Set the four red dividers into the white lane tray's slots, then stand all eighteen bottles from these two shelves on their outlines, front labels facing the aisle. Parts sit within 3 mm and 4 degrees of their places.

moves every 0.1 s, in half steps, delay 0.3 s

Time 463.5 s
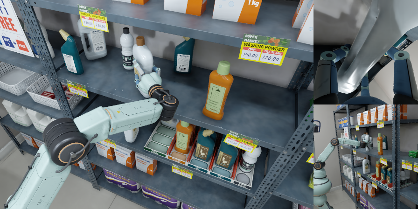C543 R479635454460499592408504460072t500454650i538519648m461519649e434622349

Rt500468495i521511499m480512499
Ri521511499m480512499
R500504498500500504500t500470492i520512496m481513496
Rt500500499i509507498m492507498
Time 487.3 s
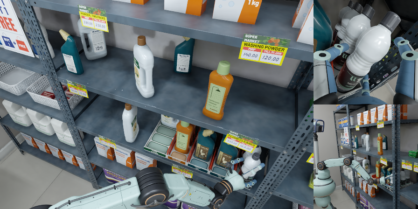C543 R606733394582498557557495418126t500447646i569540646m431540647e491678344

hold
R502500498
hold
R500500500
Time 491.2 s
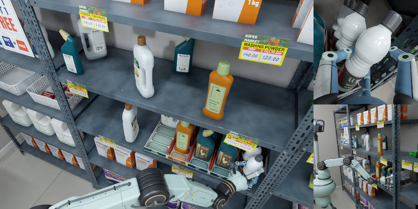C543 R608732393582501557557500418075t500463648i539532647m460529647e491677342

R491502507497498492500
R489506507497496492500
R494504503499498494500
R498498500
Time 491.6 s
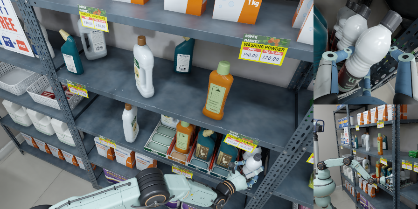C543 R608732393582499558558496418075t500463648i539532647m460529647e491677342

hold
hold
Rt500489499i510506500m490506500
Rt500472499i515509500m485509500
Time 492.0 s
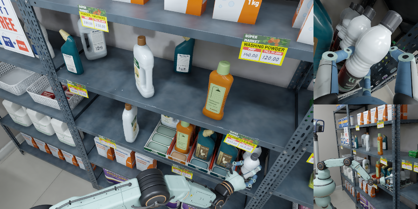C543 R606733394581496559558493419075t500463648i539532647m460530647e492679343

Rt500469499i520511497m480511497
R498504500t500471496i517508498m484508498
Rt500496499i511502500m490503500
Rt500508500i507497501m494499501
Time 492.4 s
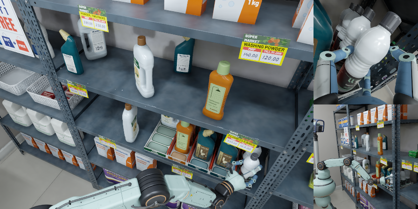C543 R606732394581496559558493419091t500454647i545535647m453533647e492678343

Rt500513501i505497501m495499501
Rt500509501i504497501m497499501
Rm498499500
Rt500504500
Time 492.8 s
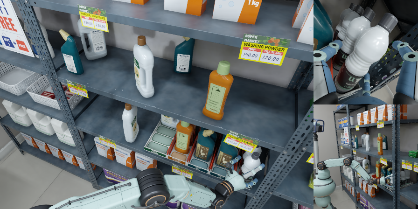C543 R606732394581496559558493419127t500435646i562542646m437540646e492678343

Ri500499500
hold
hold
hold
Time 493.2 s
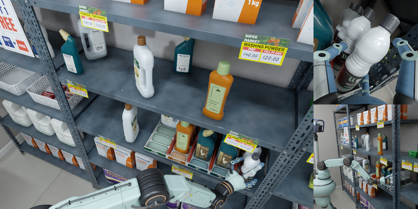C543 R606732394581496559558493419124t500444647i566539647m434539647e492678343

hold
hold
hold
hold
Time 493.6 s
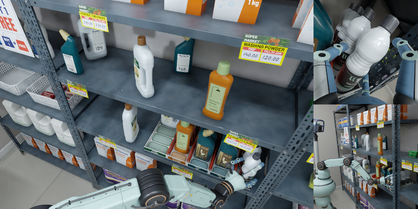C543 R606732394581496559558493419122t500446646i566538647m434538647e492678343

hold
R496500498
R481500486
R461500472
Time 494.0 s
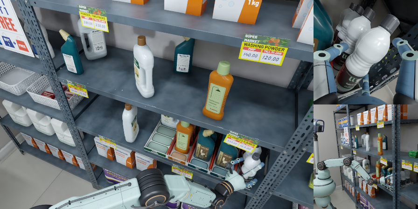C543 R606732394581496559558493419122t500446646i566538647m434538647e492678343

R444498464500496504500
R433496465499490508500
R430492480497480508500
R430490500497472506500
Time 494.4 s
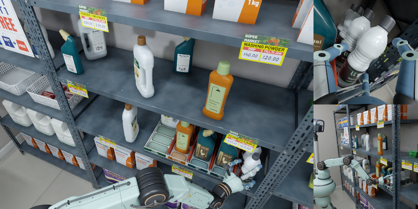C543 R602732391581496559558493419122t500446646i566538647m434538647e491674342

R434488511500466504500
R440488520500462502500
R443488524500462502500
R445488524500462502500
